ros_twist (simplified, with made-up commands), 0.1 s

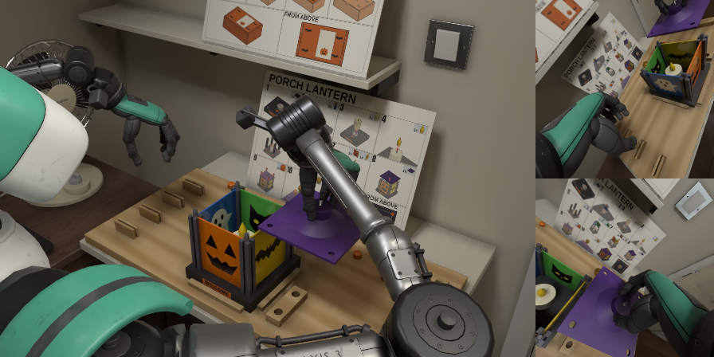R 531 -139 1055, 0 0 -100, 100 -1 0, 33, tips 15 22 125, 24 69 125, 6 70 125, -9 41 57, -22 42 51. L 495 228 1045, 0 1 -100, -84 55 0, 41, tips 15 -19 124, 21 -75 126, 4 -75 125, -13 -75 122, -27 -77 109. Base. Camera -119 -508 1556, 69 51 -52, 59 -81 0

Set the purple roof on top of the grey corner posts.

right_twist: {linear: {x: -0.042, y: 0.220, z: 0.069}, angular: {x: 0.00, y: 0.00, z: 0.00}}
right_gripper: {position: 0.018}
right_thumb: {thumb_x: 0.000, thumb_y: 0.000, thumb_z: 0.000}
right_index: {index_x: 0.000, index_y: 0.000, index_z: 0.000}
right_middle: {middle_x: 0.000, middle_y: 0.000, middle_z: 0.000}
right_ring: {ring_x: 0.000, ring_y: 0.000, ring_z: 0.000}
right_little: {little_x: 0.000, little_y: 0.000, little_z: 0.000}
left_twist: {linear: {x: 0.000, y: 0.000, z: 0.000}, angular: {x: 0.00, y: 0.00, z: 0.00}}
left_gripper: {position: 0.041}
left_thumb: {thumb_x: 0.000, thumb_y: 0.000, thumb_z: 0.000}
left_index: {index_x: 0.000, index_y: 0.000, index_z: 0.000}
left_middle: {middle_x: 0.000, middle_y: 0.000, middle_z: 0.000}
left_ring: {ring_x: 0.000, ring_y: 0.000, ring_z: 0.000}
left_little: {little_x: 0.000, little_y: 0.000, little_z: 0.000}
cmd_vel: {linear: {x: 0.000, y: 0.000}, angular: {z: 0.00}}
